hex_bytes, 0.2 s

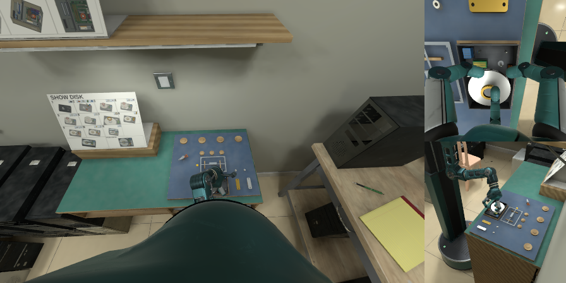R 24 768 277, 15 99 2, -45 9 -89, 41, tips 0 -30 136, 26 15 136, -22 13 135. Base. Head 7 54. Camera 1673, 0 81 59, 100 0 0

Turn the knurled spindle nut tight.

75B8657E1800800800B208008008008008008007F1807808800800800800800
